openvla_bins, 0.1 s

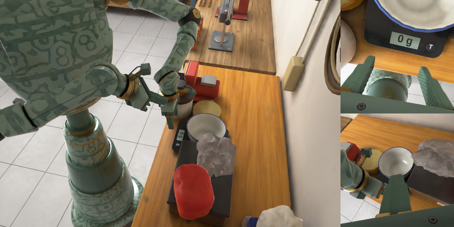R -23 -40 820, 72 23 66, 38 66 -65, 0. L 12 24 1071, 12 71 69, -23 69 -68, 68. Camera 878, 1 -70 -72

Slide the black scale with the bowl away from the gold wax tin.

128 128 128 128 128 128 0 127 134 133 128 128 128 157
